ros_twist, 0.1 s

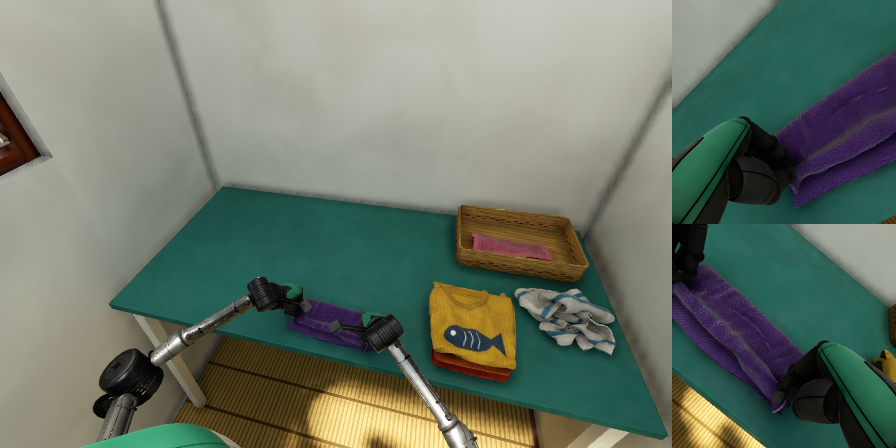R 636 -84 841, -7 12 -99, 98 20 -4, 0, tips 14 67 112, 20 44 121, 4 50 123, -12 48 121, -28 50 109. L 667 131 844, -3 0 -100, -100 2 3, 0, tips 18 -47 122, 21 -60 127, 4 -50 123, -13 -48 122, -27 -51 109. Base. Camera 141 -189 1651, 74 25 -62, 30 -95 -4

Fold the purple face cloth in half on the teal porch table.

right_twist: {linear: {x: 0.035, y: 0.011, z: -0.030}, angular: {x: 0.00, y: 0.00, z: 0.00}}
right_gripper: {position: 0.000}
right_thumb: {thumb_x: 0.000, thumb_y: 0.000, thumb_z: 0.000}
right_index: {index_x: 0.000, index_y: 0.000, index_z: 0.000}
right_middle: {middle_x: 0.000, middle_y: 0.000, middle_z: 0.000}
right_ring: {ring_x: 0.000, ring_y: 0.000, ring_z: 0.000}
right_little: {little_x: 0.000, little_y: 0.000, little_z: 0.000}
left_twist: {linear: {x: 0.040, y: 0.002, z: -0.033}, angular: {x: 0.00, y: 0.00, z: 0.00}}
left_gripper: {position: 0.000}
left_thumb: {thumb_x: 0.000, thumb_y: 0.000, thumb_z: 0.000}
left_index: {index_x: 0.000, index_y: 0.000, index_z: 0.000}
left_middle: {middle_x: 0.000, middle_y: 0.000, middle_z: 0.000}
left_ring: {ring_x: 0.000, ring_y: 0.000, ring_z: 0.000}
left_little: {little_x: 0.000, little_y: 0.000, little_z: 0.000}
cmd_vel: {linear: {x: 0.000, y: 0.000}, angular: {z: 0.00}}
